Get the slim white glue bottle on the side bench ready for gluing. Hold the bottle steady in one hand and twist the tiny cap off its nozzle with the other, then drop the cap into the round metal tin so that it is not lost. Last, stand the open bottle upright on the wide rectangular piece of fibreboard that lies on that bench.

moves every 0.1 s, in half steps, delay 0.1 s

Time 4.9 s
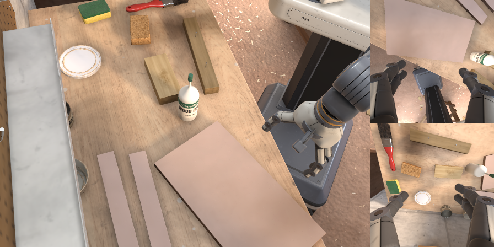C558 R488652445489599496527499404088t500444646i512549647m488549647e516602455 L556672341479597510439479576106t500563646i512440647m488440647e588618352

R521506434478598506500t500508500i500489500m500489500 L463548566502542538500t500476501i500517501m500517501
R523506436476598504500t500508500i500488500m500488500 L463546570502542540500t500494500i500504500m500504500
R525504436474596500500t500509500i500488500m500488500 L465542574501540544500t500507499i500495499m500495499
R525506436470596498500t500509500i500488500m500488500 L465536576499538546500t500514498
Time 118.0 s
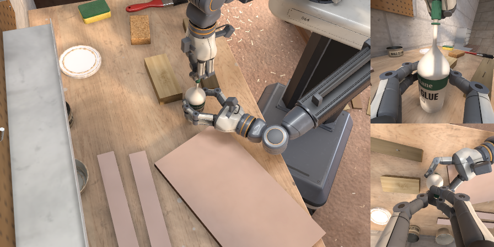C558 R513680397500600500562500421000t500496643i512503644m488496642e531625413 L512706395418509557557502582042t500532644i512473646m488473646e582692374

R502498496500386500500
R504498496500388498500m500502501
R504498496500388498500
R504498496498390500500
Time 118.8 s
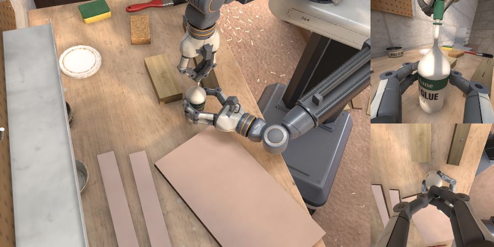C558 R513679395500600500589500545000t500495644i512503644m488497642e531624412 L512706396418509557557503582042t500532645i512473646m488473646e582692375

R504486502
R504482500m500501501
R504478502t500503499i500499500m500502502
R502478500t500502499i500500501m500503502
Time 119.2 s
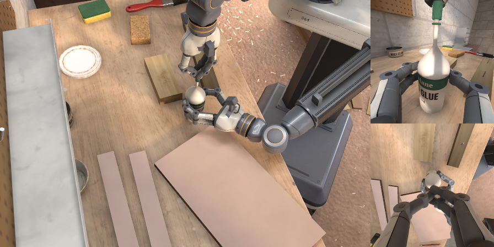C558 R513676395500600500588500547000t500496644i512504645m488498643e531621412 L512706396418509557557503582042t500532645i512473646m488473646e582692375

R502480500i500499500m500502501
R502484500t500504499i500497499m500501501
R502490502t500505498m500500501
hold
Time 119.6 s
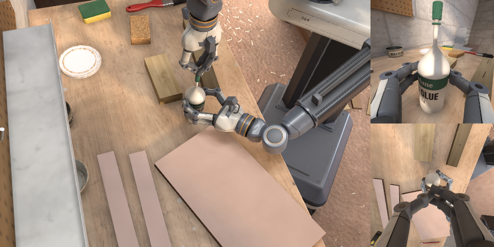C558 R513673395500600500589500547000t500496644i512504645m488498643e531619412 L512706396418509557557503582042t500532645i512473646m488473646e582692374

Rt500499500i500500501m500504502
Rm500505502 L502498500
Rt500499500
Rt500499500m500505502
Ri500500499m500505502
Rt500498499m500506502
hold
R502498502500512500500t500495500i500502500m500509503
R502498502500534500500t500488502i500509501m500517504
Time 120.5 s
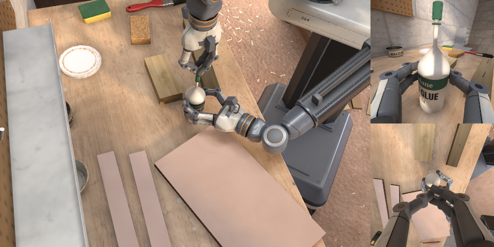C558 R513673395500600500589500546000t500495643i512504645m488499643e531619412 L512706396418509557557503582042t500532645i512473646m488473646e582692374

R502498502500562500500t500480502i500517501m500525504
R500498502500588500500t500482501i500517501m500522502
R500498504500604500500m500513500
R502500504500610500500t500496500
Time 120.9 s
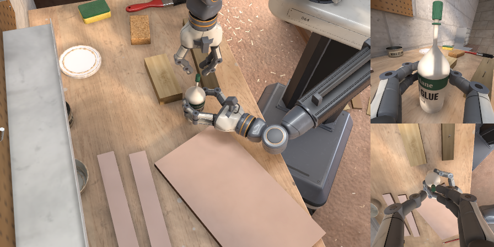C558 R513673396500600500600500498028t500476645i512520646m488522647e531619412 L512706396418509557557503582042t500532645i512473646m488473646e582692374

R504500504502612500500i500502500m500501500
R504498504502612500500t500501500
R502498502500614502500
R504498502500614502500m500499500
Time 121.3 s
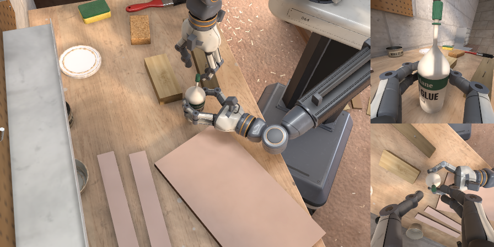C558 R513674396500600500575500434033t500474645i512523647m488525647e531620413 L512706396418509557557503582042t500532645i512473646m488473646e582692374

R504500502500612500500
R504500502500612500500t500501500
R504500502500614500500m500499500
R506498500500614500500
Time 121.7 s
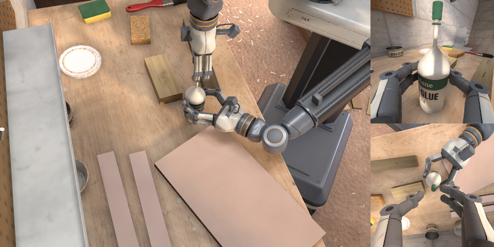C558 R513674397500600500503500400032t500475645i512523647m488524647e531620413 L512706396418509557557503582042t500532645i512473646m488473646e582692374

R504498500500612500500
R504498500500612500500
R504500500500614500500
R504500498500614500500
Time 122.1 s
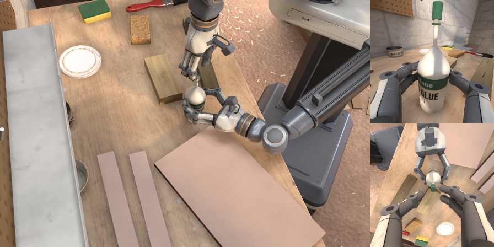C558 R514674396500600500429500429031t500475645i512523647m488523647e532620413 L512706396418509557557503582042t500532645i512473646m488473646e582692374

R502500498500612500500
R500498498500612500500
R500498498500614500500
R500500498502614500500
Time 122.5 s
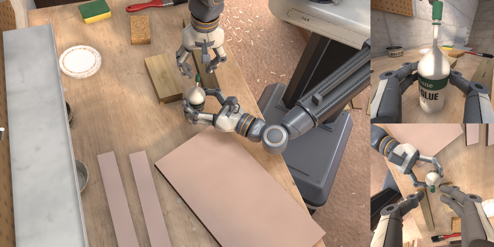C558 R514675396500600500400500503031t500475645i512523647m488523647e532621413 L512706396418509557557503582042t500532645i512473646m488473646e582692374

R502500498502612500500
R500500498500612502500
R500498500500614502500
R498498500500614500500
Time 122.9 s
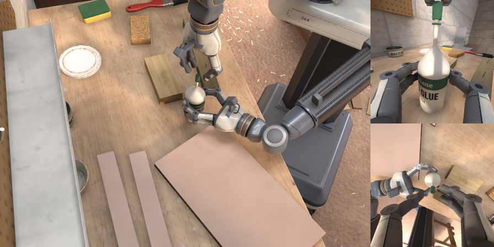C558 R514675395500600500441500581031t500475645i512523647m488523647e532621412 L512706396418509557557503582042t500532645i512473646m488473646e582692374

R498498500500610500500
R498500502500604500500
R500500502500592500500
R500500502500576500500
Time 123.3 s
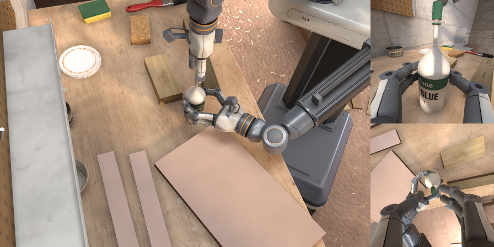C558 R513675395500600500515500599031t500475645i512523647m488523647e531621412 L512706396418509557557503582042t500532645i512473646m488473646e582692374

R500498500500558500500
R500498500500542500500
R502498502500524500500
R502498502502510500500
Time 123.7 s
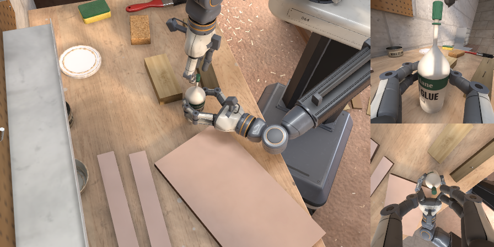C558 R513676395500600499551500586031t500475645i512523647m488523647e531621412 L512706396418509557557503582042t500532645i512473646m488473646e582692374

hold
hold
hold
Rt500495502i500505501m500505501
Rt500474504i500527503m500527503
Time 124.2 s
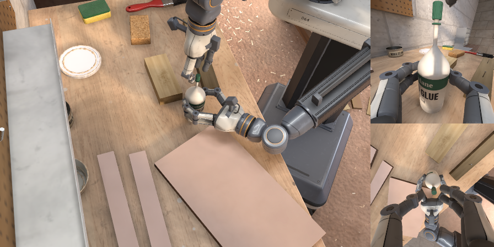C558 R513676395500600500553500585031t500475645i512523647m488523647e530621412 L512706396418509557557503582042t500532645i512473646m488473646e582692374

Rt500446496i500554497m500554497
Rt500434482i500563487m500559489
Rt500448478i500552481m500550482
Rt500471482i500533482m500533481
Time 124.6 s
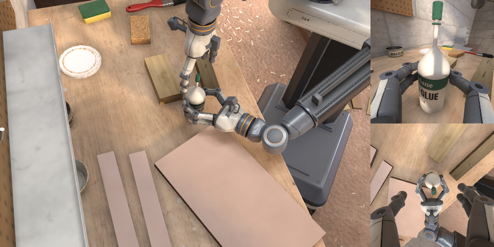C558 R513676395500600500553499585126t500417639i512579643m488577644e530621412 L512706396418509557557503582042t500532645i512473646m488473646e582692374

Rt500490493i500516489
Rt500493494
hold
Rt500498497
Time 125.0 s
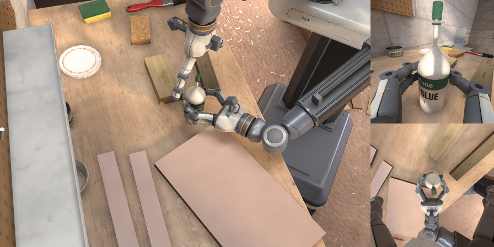C558 R513676395500600500553500585126t500399627i512602629m488600630e530621412 L512706396418509557557503582042t500532645i512473646m488473646e582692374

R502506502
R504520502498500502500
R506536502
R506550504
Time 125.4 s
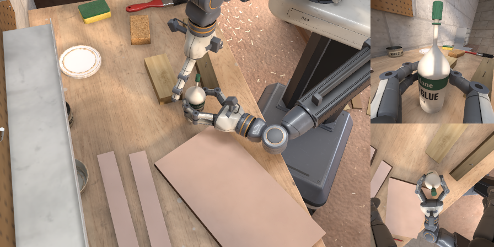C558 R513679395500600500553500585126t500398626i512602629m488600630e531625412 L512706396418509557557503582042t500532645i512473646m488473646e582692374

R504558502498500500500
R504562502
R504556502498500502500
R502548502
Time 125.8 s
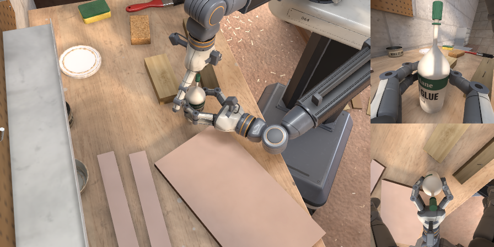C558 R513692395500600499553501585126t500398626i512602629m488600630e532636413 L512706396418509557557503582042t500532645i512473646m488473646e582692374

R502538500
R502528500
R502518500
R502512500
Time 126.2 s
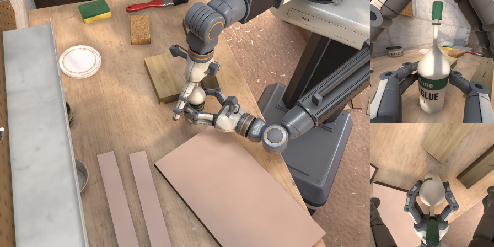C558 R514700395499600498553502585126t500398626i512602629m488600630e533641413 L512706396418509557557503582042t500532645i512473646m488473646e582692374

R500508500
R502504502
R502502502
hold
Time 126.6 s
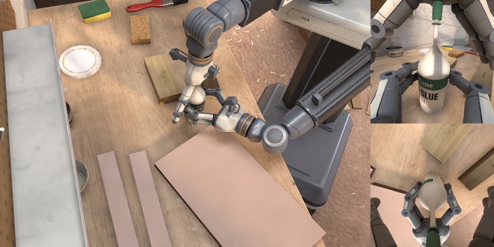C558 R513701395499600498553502585126t500398626i512602629m488600630e533642413 L512706396418509557557503582042t500532645i512473646m488473646e582692374

hold
R502500500
R502504500
R502508502
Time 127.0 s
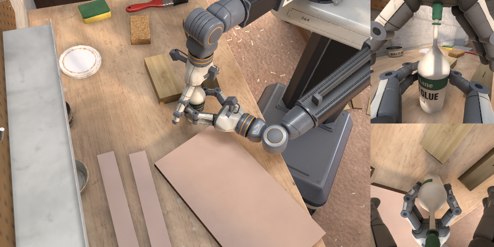C558 R513702395499600498553502585126t500398626i512602629m488600630e533643413 L512706396418509557557503582042t500532645i512473646m488473646e582692374

R500508502
R500508502
R500510500
R502512500
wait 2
R500512502 Lt500468489i500527490m500524492
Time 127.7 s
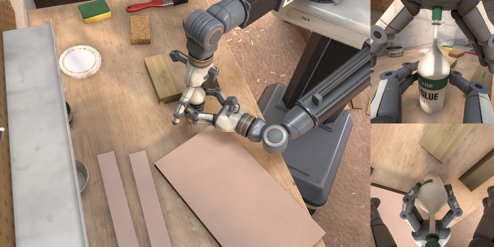C558 R513703395499600498553502585126t500398626i512602629m488600630e533644413 L512706396418509557557502582042t500532645i512473646m488473646e582692374

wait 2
R502518500
R502526500
R502530502
R500534502500498500500 L500498502
R500538502500494500500
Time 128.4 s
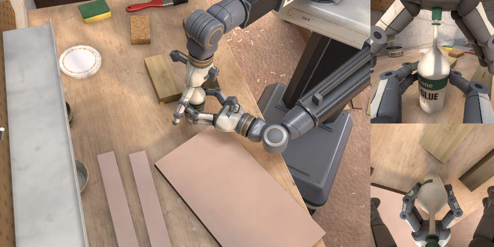C558 R513703395498600498552503585126t500398626i512602629m488600630e533644413 L512706396418509557557503582042t500532645i512473646m488472646e582692374

R500538500500490500500
R498500498500500500500i500499500m500502499 L498500498500500500500
hold
hold
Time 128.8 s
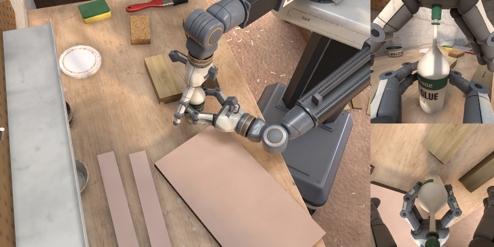C558 R513702395498600498551502586126t500398626i512601629m488602629e532644413 L511706396418509557557502582042t500532645i512473646m488472646e582692374

hold
hold
R502510504500502500500
R504518506
R504522504
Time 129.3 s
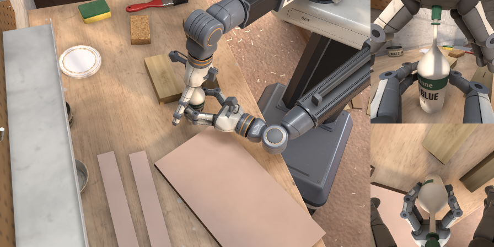C558 R513703395498600498551503586126t500398626i512599631m488602629e533644413 L512706396418509557557502582042t500532645i512473646m488472646e582692374

R502528502500500498500 L500500500
R500532502500496498500
R500534502500492500500
R500534502500480500500
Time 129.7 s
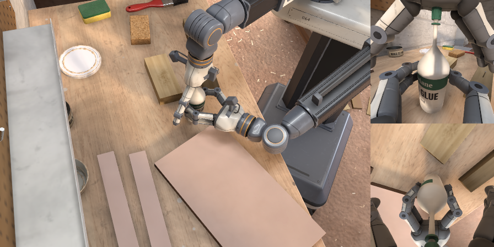C558 R513703395499600498550502587126t500398626i512599631m488602629e532644413 L512706396418509556557502582042t500532645i512473646m488472646e582692374

R500534502500468500500
R500534502500462500500
R500534502500462500500
R500534502498468500500
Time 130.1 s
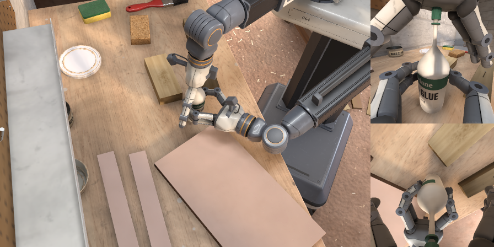C558 R513703395499600498533502594126t500398626i512599631m488602629e532644413 L512706396418509556557502582042t500532645i512473646m488472646e582692374

R500534502498474500500
hold
R500534502500494500500
hold
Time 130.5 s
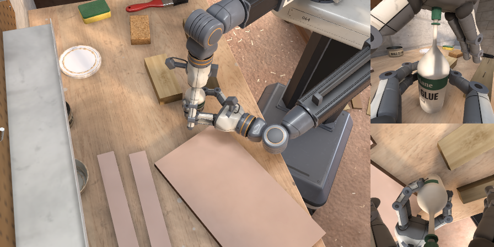C558 R513703395498600498516502599126t500398626i512599631m488602629e532644413 L512706396418509556557502582042t500532645i512473646m488472646e582692374

hold
R500534502500488498500
R500534502500476500500
R500534502500468500500
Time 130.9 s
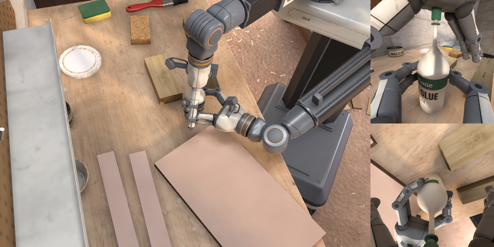C558 R513703395499600498513502599126t500398626i512599631m488602629e532644413 L512706396418509556557502582042t500532645i512473646m488472646e582692374

R500534502500464500500
R500534502500462500500
R500534502500466500500
R500534502500474500500
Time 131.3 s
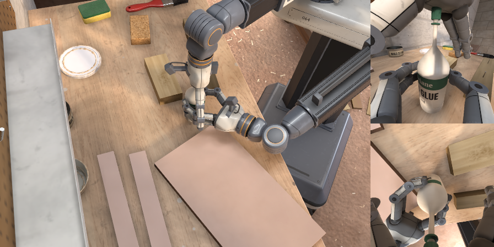C558 R513703395498600498489502599126t500398626i512599631m488602629e532644413 L512706396418509556557502582042t500532645i512473646m488472646e582692374

R500534502500482498500
hold
hold
hold
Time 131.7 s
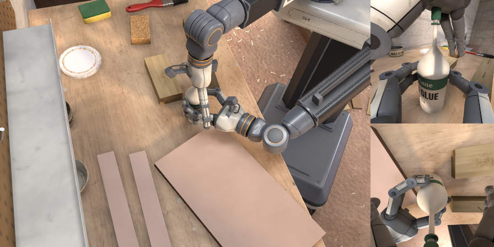C558 R513703395499600498476502597126t500398626i512599631m488602629e532644413 L512706396418509556557502582042t500532645i512473646m488472646e582692374

R500524502
R500516502
R500506502
R500500502
R500496502
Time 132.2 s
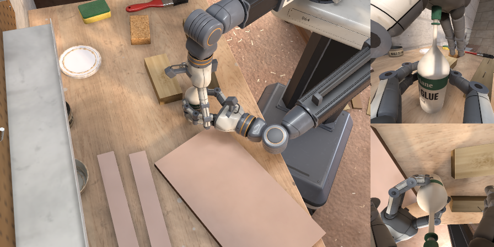C558 R513703395499600498476501597126t500398626i512599631m488602629e532644414 L512706396418509556557502582042t500532645i512473646m488472646e582692375

R502496502
R502496502
hold
hold
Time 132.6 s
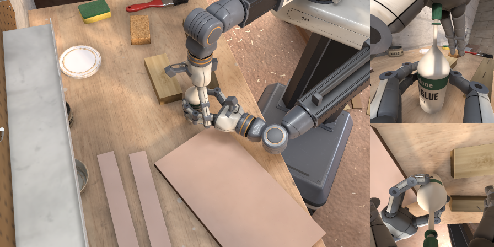C558 R513702396499600498476502597126t500398626i512599631m488602629e532643414 L512706396418509557557502582042t500532645i512473646m488472646e582692375

hold
R502486500t500508508i500491506m500490506
R502472500t500512510i500487508m500487508
R502456500t500512510i500487508
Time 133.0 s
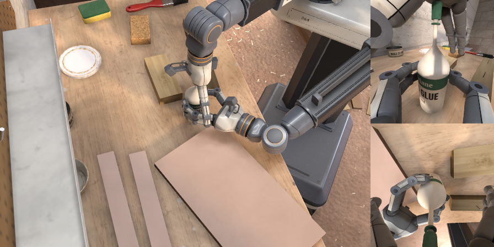C558 R513700395499600498476502597126t500404632i512593635m488594634e532641414 L512706396418509557557502582042t500532645i512473646m488472646e582692374

R500446500t500514510i500490506m500490506
R502438498t500513509i500488508m500489508
R502432496t500513508i500489507m500487508
R506432490494498498500t500512505i500489506m500487507
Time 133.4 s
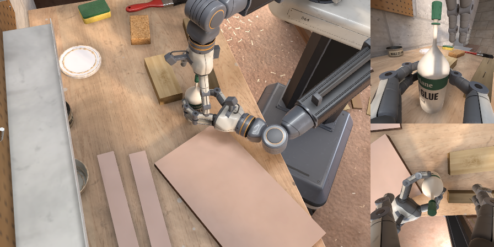C558 R514689395499600498476502597126t500418642i512581642m488584641e532634413 L512706396418509557557502582042t500532645i512473646m488472646e582692374

R508436484488496496500t500510503i500488503m500486505 L500500500498496500500
R514440476476492490500t500507501i500489501m500489502 L500500500498494500500
R522440466464490484500t500503500i500487500m500489501 L502500502500490500500
R523438456452488481500t500502500i500488500m500488500 L502500502500488502500
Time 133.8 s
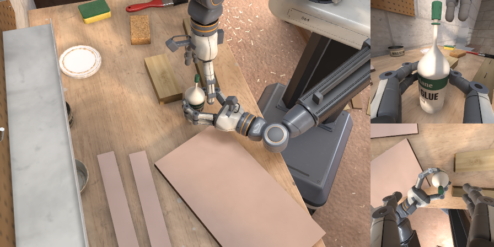C558 R516674389506598482471519594119t500430646i512565647m488567647e531621416 L511706395416509553554502584042t500532645i512473646m488472646e583692376

R523436452442490481500t500505500i500488500m500488500 L502500504498486502500
R519434450432494481500t500510500i500488500m500488500 L500500504498482500500
R513432452424498481500t500510500i500488500m500488500 L502500502500480500500
R503434458420508483500t500510500i500488500m500488500 L502500502500480500500
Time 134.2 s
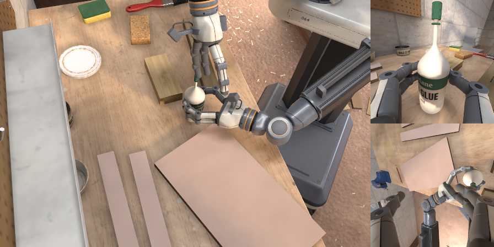C558 R520660378519578440472563573095t500439646i512550646m488552647e528620428 L511706395410509543543502590042t500532645i512473646m488472646e587692382

R496440462422516485500t500509500i500488500m500488500 L502500502500480500500
R486448472426524487500t500509500i500488500m500488500 L502500504498480500500
R476458480430530489500t500509500i500488500m500488500 L502500502498480502500
R472474490438536489500t500510500i500488500m500488500 L500500502500482502500
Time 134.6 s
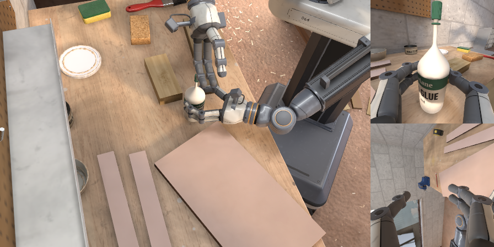C558 R517648370512534407486593533070t500450646i512536647m488538647e531632440 L511706395405509530530502595042t500532645i512473646m488472646e590691389

R470490496446538489500t500510500i500488500m500488500 L500500502500484500500
R472508500458534491500t500510500i500488500m500488500 L502500502498486500500
R474522502468530492500t500511500i500489500m500488500 L502500502498488500500
R482538502480522494500t500512500i500495500m500495500 L502500502500492500500
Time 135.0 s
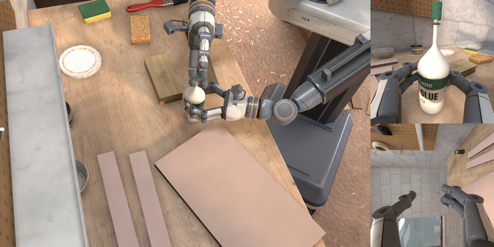C558 R510649370489503401497600503044t500462646i512522647m488524647e538648443 L511706395403509520521502598042t500532645i512473646m488472646e592691394

R492548500488514496500t500512500i500496500m500495500 L502500502500494500500
R498550498494506498500t500513500m500496500 L500500500
R502546498t500507500i500499500m500499500
R502542498t500509497i500492498m500492498
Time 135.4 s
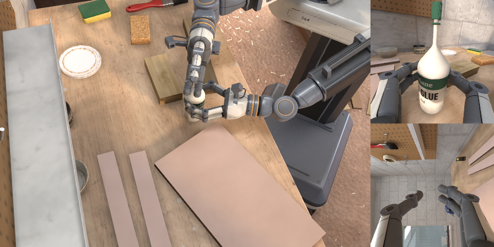C558 R508659370483497401499600497026t500476646i512519647m488519647e540658443 L511706395402509518518502598042t500532645i512473646m488472646e592691395

R502536500t500504500i500499500m500499500
R502528500t500509497i500494498m500494498
R502518500t500517494i500489496m500488496
R502508500t500500501i500503501m500502501
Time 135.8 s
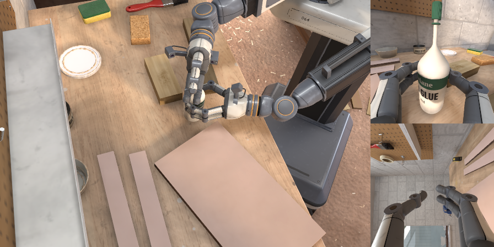C558 R509665370483497401499600498009t500486643i512512645m488513645e540663443 L511706395402509518518502598042t500532645i512473646m488472646e592691395

R502502500
hold
hold
R502502500
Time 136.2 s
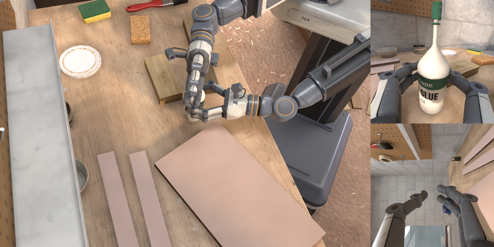C558 R509666370483498401499600498019t500482646i512518647m488517647e540664443 L511706395402509518518502598042t500532645i512473646m488472646e592691395

R502508500m500501500
R502512500
R500510502
R500508502
